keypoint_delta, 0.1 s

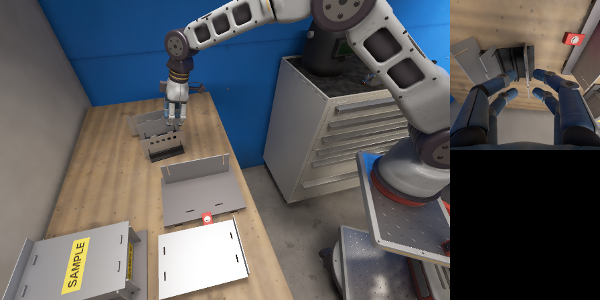R -181 448 600, -27 96 -4, 33 5 -94, 26, tips 19 -21 147, 18 21 147, -18 21 147, -18 -21 147. Base. Camera 606, 0 71 70, 100 0 0

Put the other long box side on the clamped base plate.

R476502546484494504488497497t500500500i500500500m500500500r500500500 B500500500
